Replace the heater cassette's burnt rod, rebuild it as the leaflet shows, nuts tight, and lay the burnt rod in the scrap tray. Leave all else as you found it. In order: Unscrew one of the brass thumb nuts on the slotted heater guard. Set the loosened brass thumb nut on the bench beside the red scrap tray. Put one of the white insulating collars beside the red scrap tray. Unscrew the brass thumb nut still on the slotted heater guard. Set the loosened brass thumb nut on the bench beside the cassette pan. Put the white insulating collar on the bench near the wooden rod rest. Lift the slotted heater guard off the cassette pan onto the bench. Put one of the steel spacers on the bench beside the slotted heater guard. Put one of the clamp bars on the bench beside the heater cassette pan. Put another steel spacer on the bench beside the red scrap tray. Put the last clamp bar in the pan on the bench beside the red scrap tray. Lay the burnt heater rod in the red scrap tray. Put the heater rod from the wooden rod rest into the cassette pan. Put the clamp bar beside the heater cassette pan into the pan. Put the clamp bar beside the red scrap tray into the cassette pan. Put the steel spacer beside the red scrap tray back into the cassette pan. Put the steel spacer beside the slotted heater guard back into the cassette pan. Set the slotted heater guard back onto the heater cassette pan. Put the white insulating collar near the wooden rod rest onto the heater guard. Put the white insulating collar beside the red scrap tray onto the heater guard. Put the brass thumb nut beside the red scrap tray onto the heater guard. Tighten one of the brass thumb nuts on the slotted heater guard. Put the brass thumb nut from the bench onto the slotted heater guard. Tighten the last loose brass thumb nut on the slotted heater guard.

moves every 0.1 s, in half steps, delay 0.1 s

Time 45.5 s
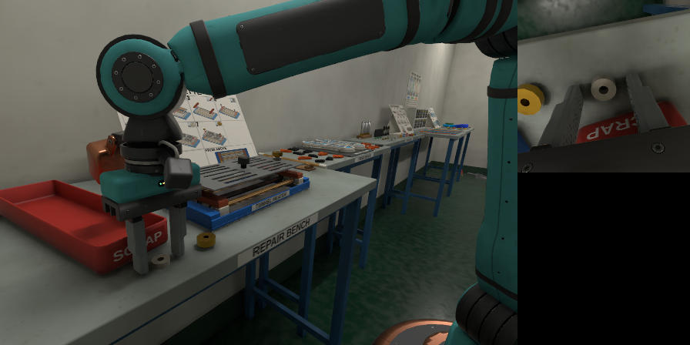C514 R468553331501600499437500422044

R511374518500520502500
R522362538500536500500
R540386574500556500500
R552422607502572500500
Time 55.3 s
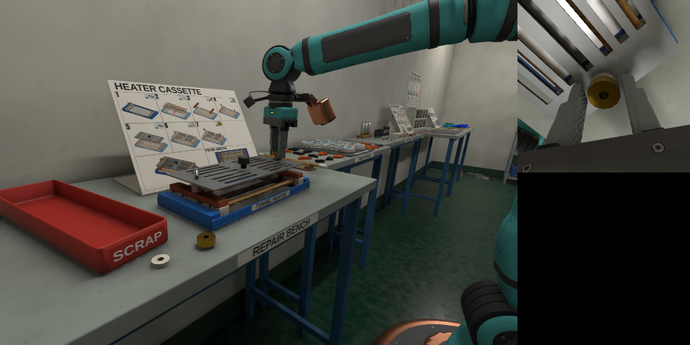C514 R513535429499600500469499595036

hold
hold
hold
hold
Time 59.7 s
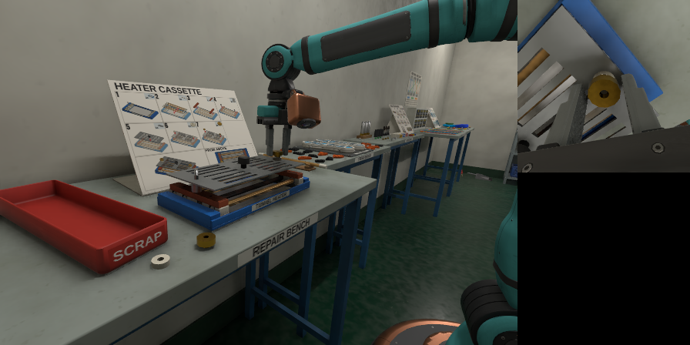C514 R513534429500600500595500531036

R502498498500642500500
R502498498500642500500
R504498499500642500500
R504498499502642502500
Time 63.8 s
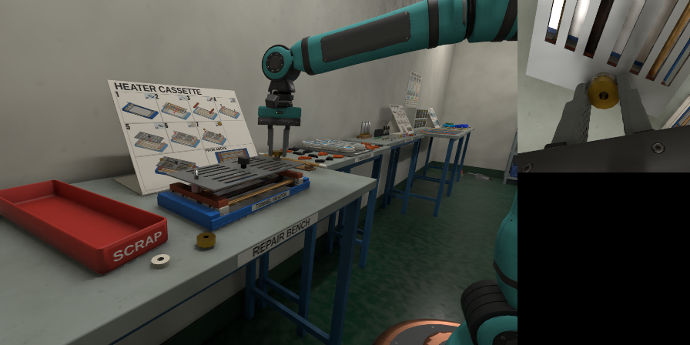C514 R513534429500600500400500498027

R502496498500358500500
R502496498500358500500
R502496498500358500500
R502496498498358500500
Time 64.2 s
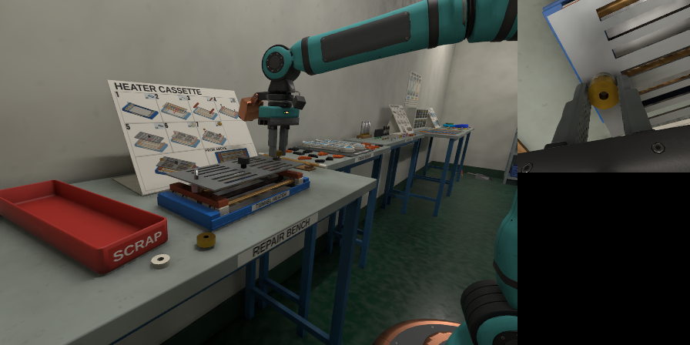C514 R513534429500600500432500427027

R502496498498358500500
R502496498498358500500
R502496498498358500500
R502494498498358500500
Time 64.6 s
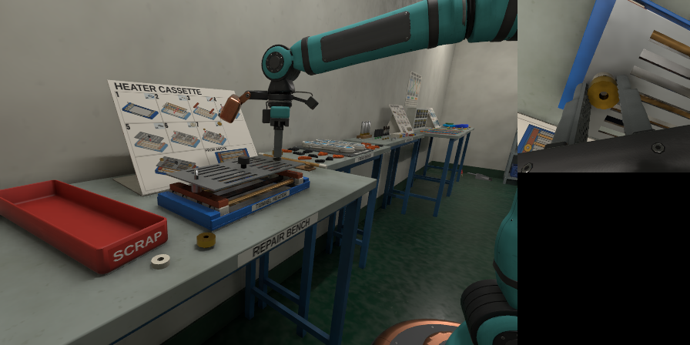C514 R513534429500600500506500400027

R502494498498358500500
R502494498500358500500
R502494498500358500500
R502494498500358498500
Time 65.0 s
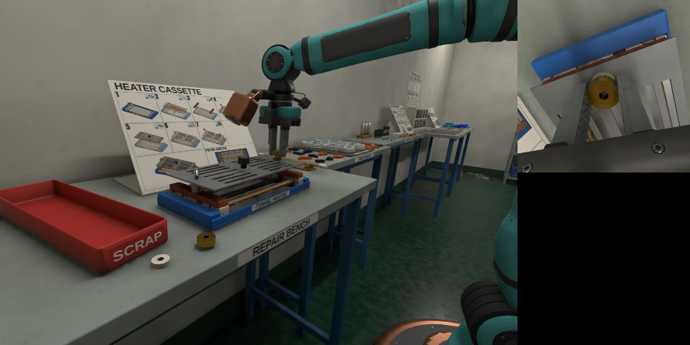C514 R513534429500600500576500435027

R502494498500358498500
R502494498500358498500
R502494498500358498500
R502494498500358498500
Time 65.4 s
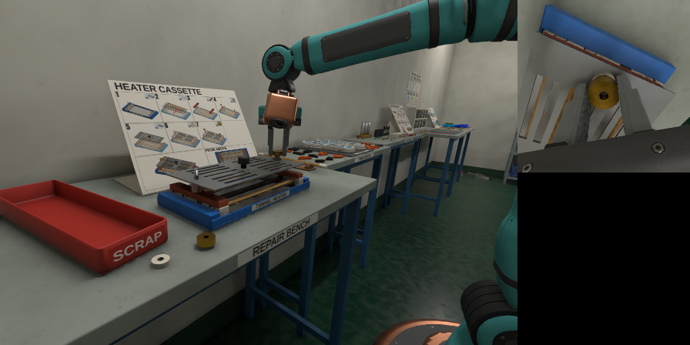C514 R513534429500600500600500509027

R502494498500388498500
R502494498500432498500
hold
hold
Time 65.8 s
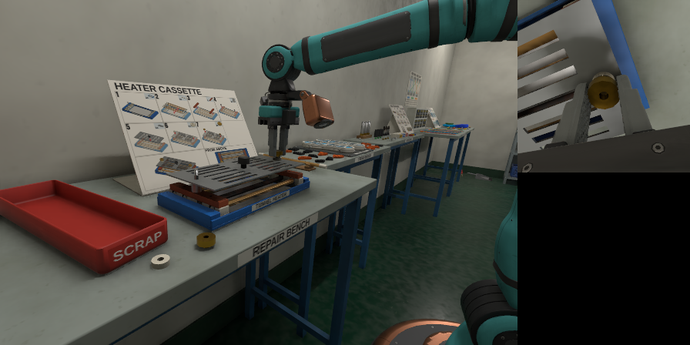C514 R513534429500600500573500568027

hold
hold
R502494498500524500510
R502494498500550500509
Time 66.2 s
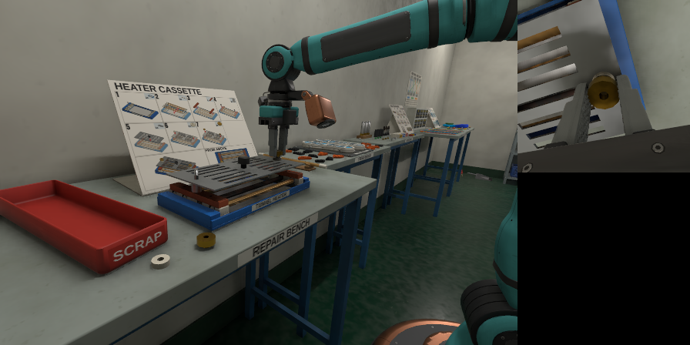C514 R513534429500600500571500571027

R502494498500586500500
R502498500500612500500
R502498500500632500500
R502498500500640500500
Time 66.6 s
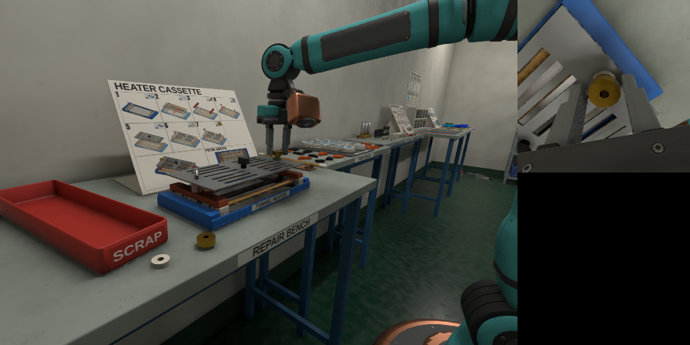C514 R513534429500600500595500531036

R504498499500642500500
R504498499500642500500
R504498499500642500500
R502498498502642500500
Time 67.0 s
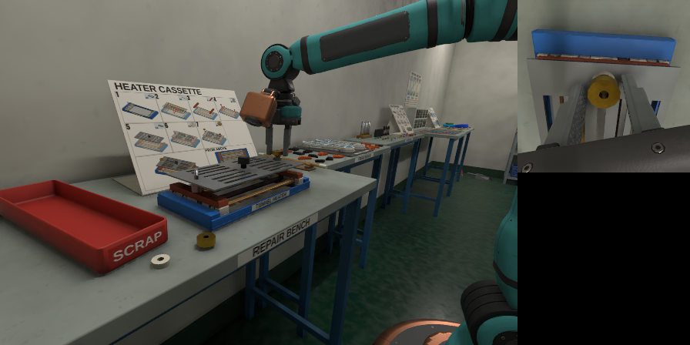C514 R513534429501600500588499453036

R502498498502642500500
R502498498502642500500
R502496498502642502500
R502496498502642502500
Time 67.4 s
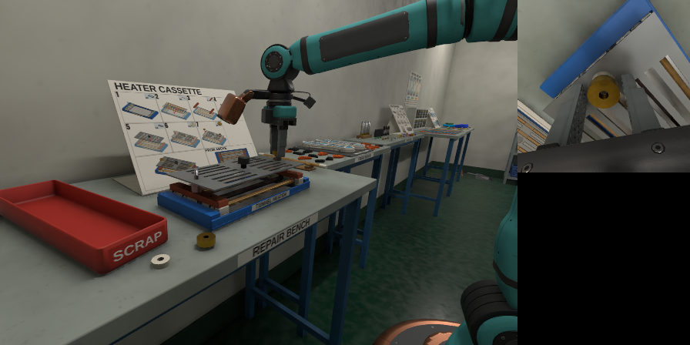C514 R513534429501600499528499404036

R502496498502642502500
R502498498500642500500
R502498500500642500500
R502498500500642500500
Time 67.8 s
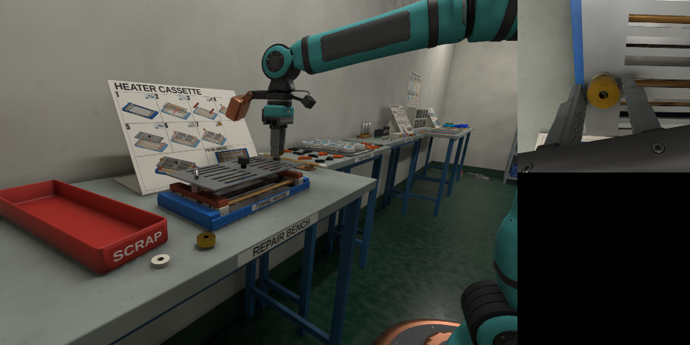C514 R513534429500600499450499413036

R502498498502642500500
R502498498502642498500
R502498498502642498500
R502498500500642500500
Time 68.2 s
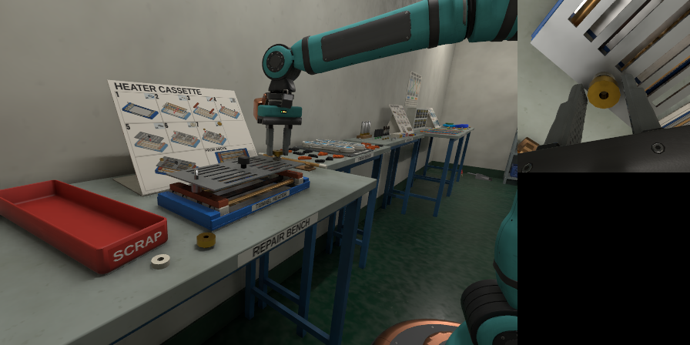C514 R513534429500600500403500476036

R502498498500642500500
R502498498500642500500
R502498498500642500500
R502498500500642500500
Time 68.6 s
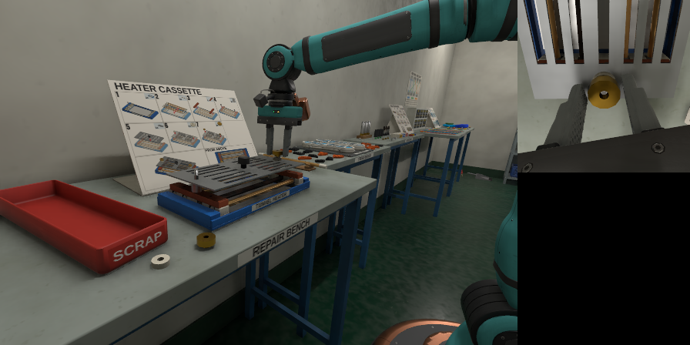C514 R513534429499600500415499553036

R502498500500642500500
R502498500500642500500
R502498498500614500500
R502498498498570500500
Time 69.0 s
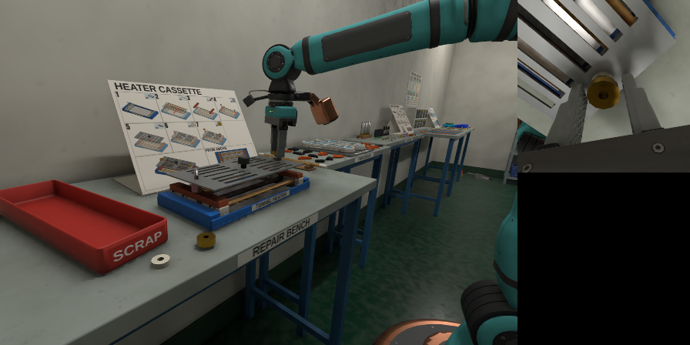C514 R513534430499600501479499598036

R502498498498532500500
hold
hold
hold
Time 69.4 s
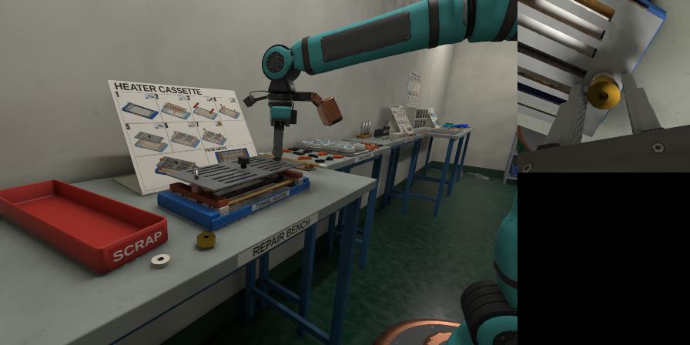C514 R513534429500600500501500600036

R502496498500476500464
R502496498500450500500
R502496498500414500500
R502498498500386500500
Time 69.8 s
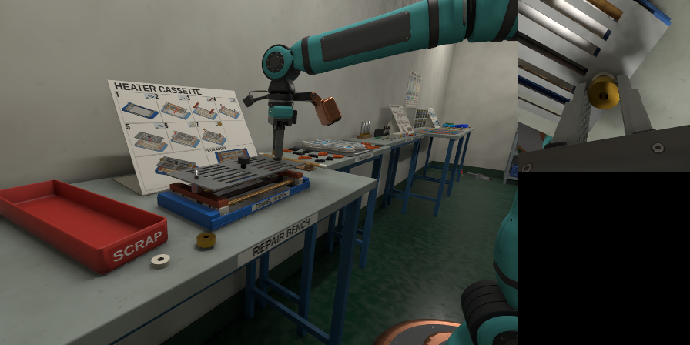C514 R513534429500600500485500599027

R502498498500368500500
R502498498500360500500
R502498498500358500500
R502498498500358500500
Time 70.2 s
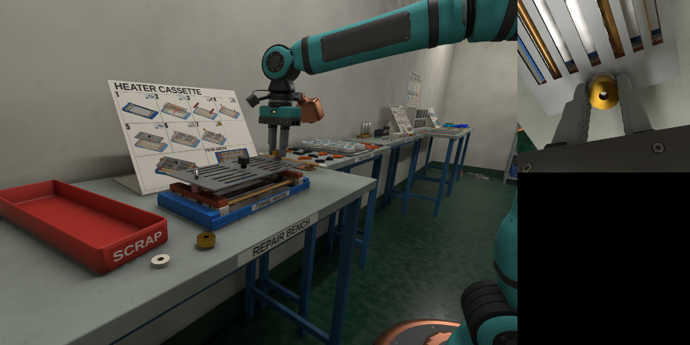C514 R513534429500600500423500564027

R502498498500358500500
R502498500500358500500
R502496500500358500500
R502496500500358500500
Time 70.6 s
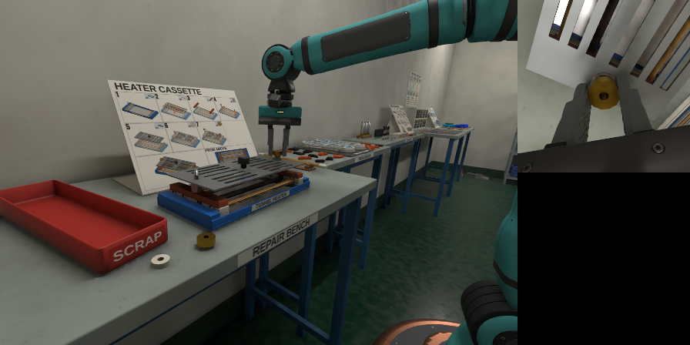C514 R513534429500600500401500490027

R502496498500358500500
R502496498500358500500
R502496498500358500500
R502496498500358500500
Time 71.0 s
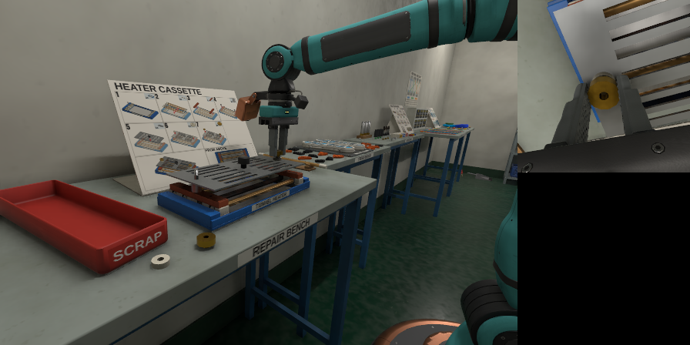C514 R513534429500600500438500421027

R502496498498358500500
R502496498498358500500
R502496498498358500500
R502494498498358500500
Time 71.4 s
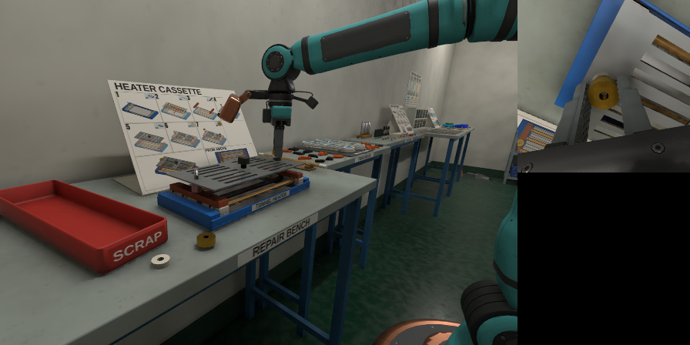C514 R513534429500600500514500401027

R502494498498358500500
R502494498500358500500
R502494498500358500500
R502494498500358498500
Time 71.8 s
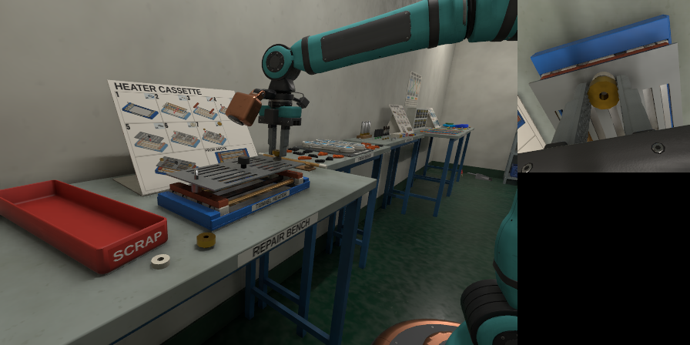C514 R513534429500600500581500441027

R502494498500358498500
R502494498500358498500
R502494498500358498500
R502494498500358498500
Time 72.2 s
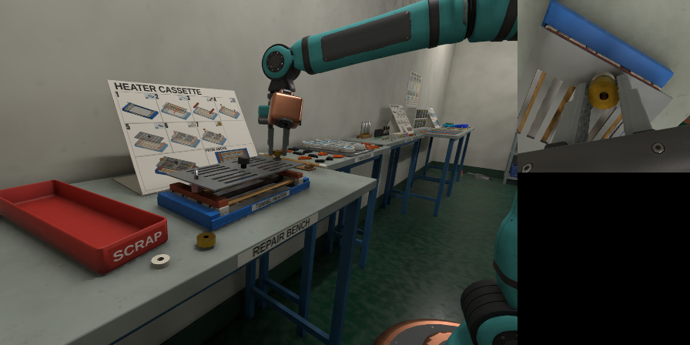C514 R513534429500600500599500517027

R502494498500386498500
R502494498500428498500
hold
hold
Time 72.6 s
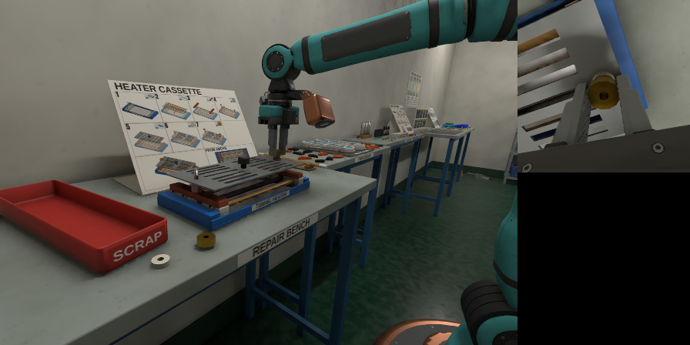C514 R513534429500600500572500569027

hold
hold
R502494498500522500510
R502494498500548500509
R502494498500586500500
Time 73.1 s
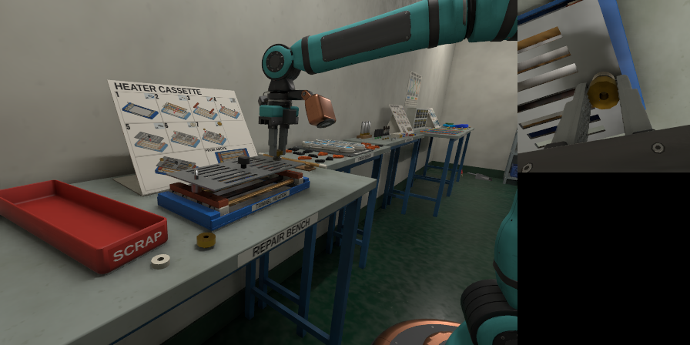C514 R513534429500600500572500570033

R502498500500614498500
R502498500500632500500
R504498499500640500500
R504498499500642500500
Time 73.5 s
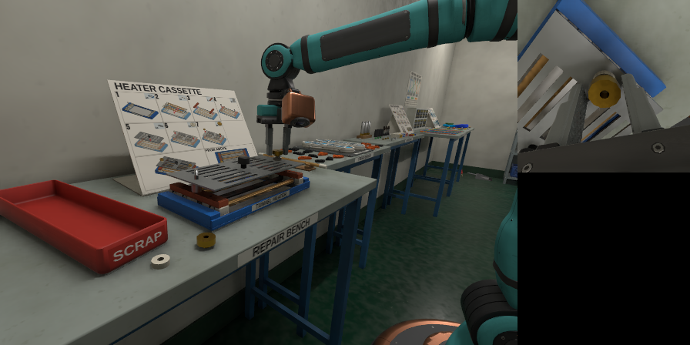C514 R513533429501600500598499521036

R504498499500642500500
R502498498500642500500
R502498498502642502500
R502498498502642502500
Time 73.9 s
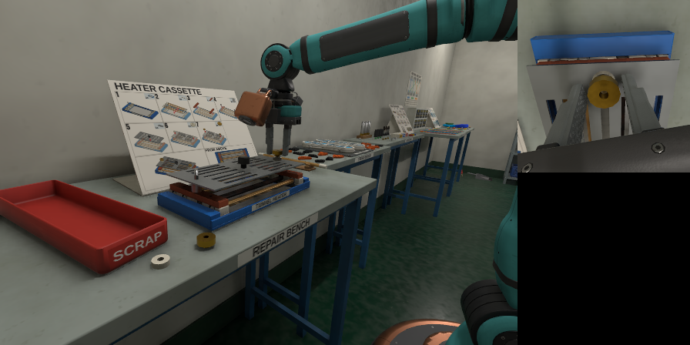C514 R513534429501600500583499445036

R502498498502642500500
R502498498502642500500
R502498498502642500500
R502496498502642500500
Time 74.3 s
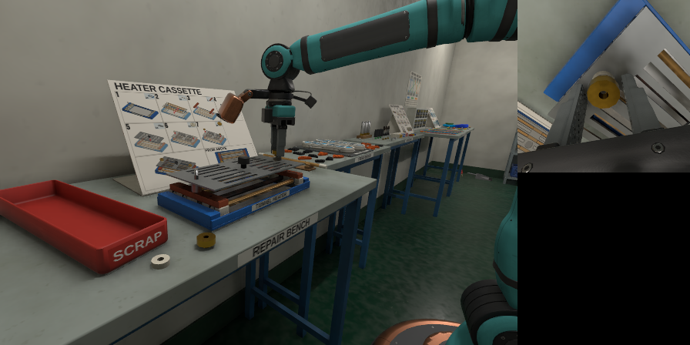C514 R513534429501600499518499402036

R502496498502642502500
R502498500502642500500
R502498500502642500500
R502498498500642500500
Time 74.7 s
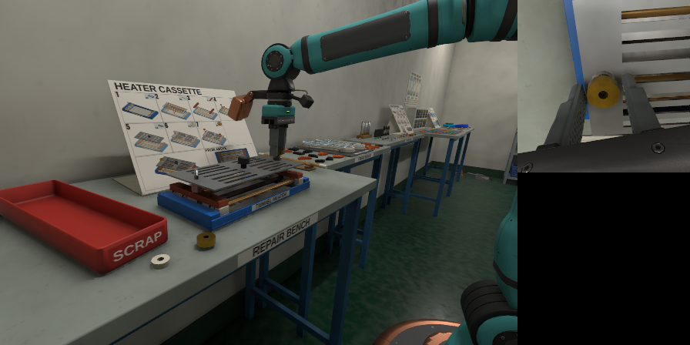C514 R513534429500600500442500419036

R502498498500642500500
R502498498500642500500
R502498500502642500500
R502498500502642500500
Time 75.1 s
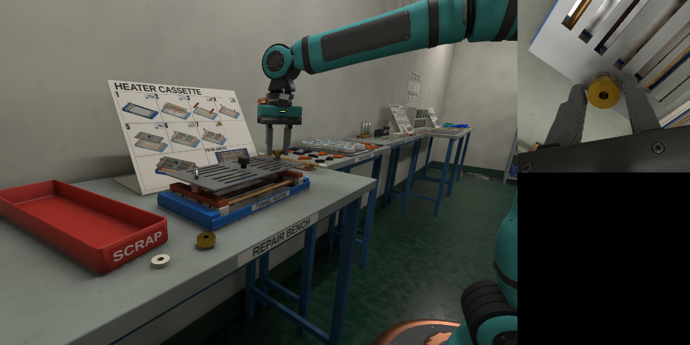C514 R513534429500600499401500486036

R502498498500642500500
R502498498500642500500
R502498498500642500500
R502498498500642498500
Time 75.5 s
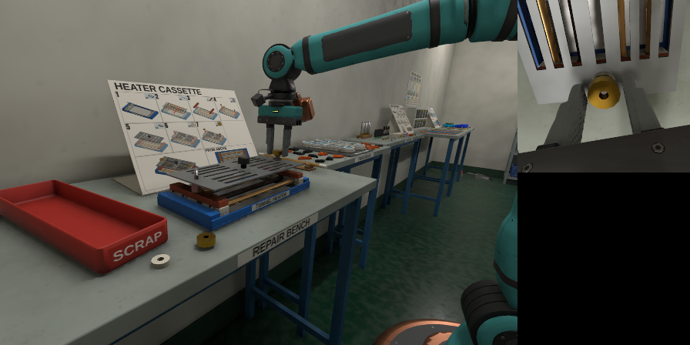C514 R513534429499600500421499561036

R502498498500642500500
R502498500498614500500
R502498500498570500500
hold
